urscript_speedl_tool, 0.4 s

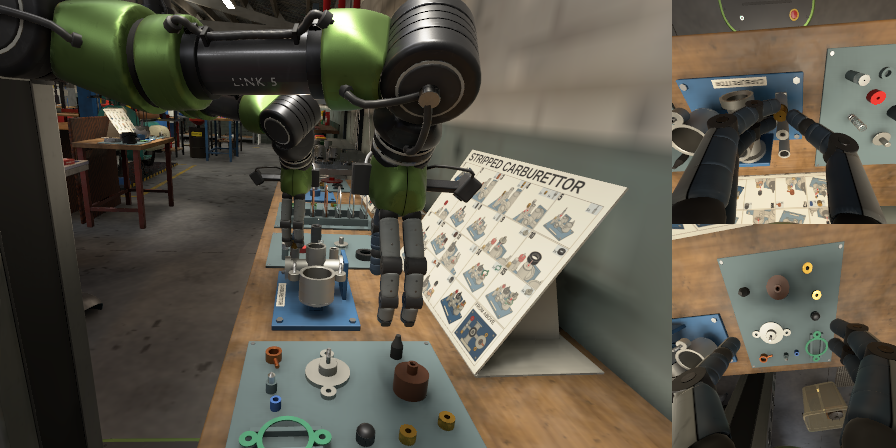R 66 185 398, 0 100 0, 7 0 -100, 99, tips 0 -59 145, 12 57 147, -12 57 147. L -64 243 714, 1 100 0, 7 0 100, 8, tips 0 11 145, 12 -12 146, -12 -15 146. Base. Camera 331, 2 28 96, 100 -6 0

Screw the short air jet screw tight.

speedl(in_tool([0.000, 0.000, 0.000, 0.00, 0.00, 0.00]), a=5) # right
rq_move(54) # right
set_thumb([0.000, 0.000, 0.000]) # right
set_index([0.000, 0.000, 0.000]) # right
set_middle([0.000, 0.000, 0.000]) # right
speedl(in_tool([0.001, 0.002, 0.003, -0.01, -0.01, -0.50]), a=5) # left
rq_move(255) # left
set_thumb([0.000, -0.022, -0.012]) # left
set_index([0.000, 0.015, -0.007]) # left
set_middle([0.000, 0.024, -0.008]) # left
set_base([0.000, 0.000, 0.000])
